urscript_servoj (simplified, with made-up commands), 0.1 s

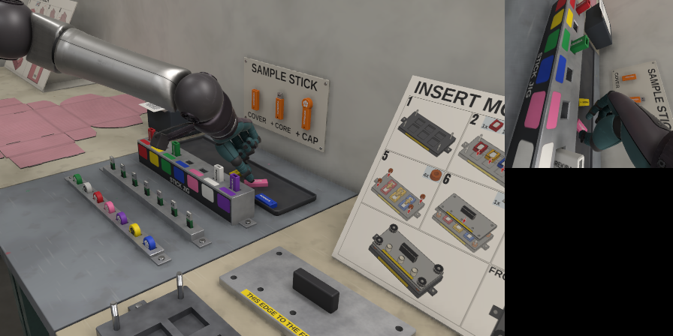R joints -30 97 -76 84 -36 -72 43, 692 -55 34, 42 -27 -87, 54 84 0, 13, tips 15 27 124, 15 66 126, 7 43 74, -10 40 66, -21 39 60. Torso joints 738. Base. Camera 145 -735 447, 58 70 -42, 78 -63 1
servoj([-0.5293, 1.6970, -1.3300, 1.4633, -0.6266, -1.2610, 0.7545])
rq_move(222)
set_thumb([0.015, 0.027, 0.124])
set_index([0.015, 0.066, 0.126])
set_middle([0.007, 0.043, 0.074])
set_ring([-0.010, 0.040, 0.066])
set_little([-0.021, 0.039, 0.060])
set_torso([0.738])
set_base([0.000, 0.000, 0.0000])

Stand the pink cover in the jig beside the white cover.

servoj([-0.5245, 1.7245, -1.3247, 1.4492, -0.6004, -1.2499, 0.7514])
rq_move(226)
set_thumb([0.015, 0.030, 0.124])
set_index([0.015, 0.063, 0.126])
set_middle([0.006, 0.043, 0.074])
set_torso([0.737])
